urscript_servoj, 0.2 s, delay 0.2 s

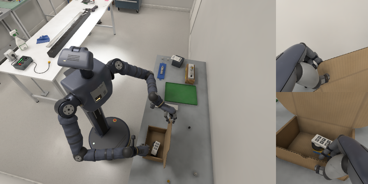R joints 31 25 -47 88 59 -49 21, 530 -10 932, -23 50 -84, 91 41 0, 5, tips 15 32 125, 16 62 126, 6 43 74, -10 40 66, -21 39 59. L joints 40 43 -43 118 11 -69 83, 617 178 1150, 50 -32 -80, -85 -38 -37, 6, tips 15 -30 125, 16 -59 126, 7 -44 75, -10 -40 66, -22 -39 60. Torso joints 839. Base. Camera 689 -328 2126, -35 48 -81, 80 60 1
servoj([0.5466, 0.4445, -0.8275, 1.5371, 1.0215, -0.8490, 0.3633]) # right
rq_move(241) # right
set_thumb([0.015, 0.032, 0.125]) # right
set_index([0.016, 0.062, 0.126]) # right
set_middle([0.006, 0.043, 0.074]) # right
set_ring([-0.010, 0.040, 0.066]) # right
set_little([-0.021, 0.039, 0.059]) # right
servoj([0.7011, 0.7520, -0.7460, 2.0510, 0.1947, -1.1992, 1.4511]) # left
rq_move(238) # left
set_thumb([0.015, -0.030, 0.125]) # left
set_index([0.016, -0.059, 0.126]) # left
set_middle([0.007, -0.044, 0.075]) # left
set_ring([-0.010, -0.040, 0.066]) # left
set_little([-0.022, -0.039, 0.060]) # left
set_torso([0.839])
set_base([0.000, 0.000, 0.0000])

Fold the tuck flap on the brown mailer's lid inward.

servoj([0.5444, 0.4394, -0.8300, 1.5333, 1.0148, -0.8445, 0.3646]) # right
rq_move(255) # right
set_thumb([0.015, 0.040, 0.125]) # right
set_index([0.017, 0.053, 0.126]) # right
set_ring([-0.010, 0.040, 0.065]) # right
servoj([0.6990, 0.7470, -0.7480, 2.0459, 0.1882, -1.1953, 1.4523]) # left
rq_move(255) # left
set_thumb([0.015, -0.038, 0.125]) # left
set_index([0.016, -0.052, 0.126]) # left
set_ring([-0.009, -0.040, 0.066]) # left
set_little([-0.021, -0.039, 0.059]) # left
set_base([0.000, 0.000, 0.0002])
